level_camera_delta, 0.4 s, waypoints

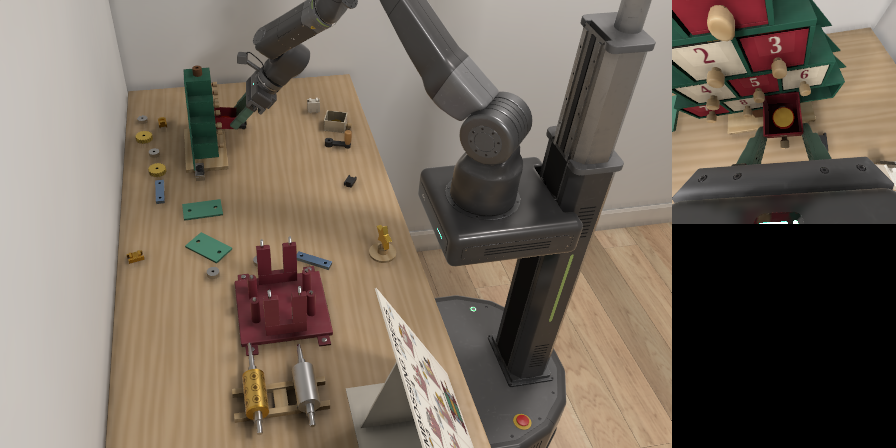R -238 1019 1531, -65 76 -6, -10 -1 100, 49. Base. Camera 1097, 1 67 74, 100 -2 0

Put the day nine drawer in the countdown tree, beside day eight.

R478495500501493492496 B500500500
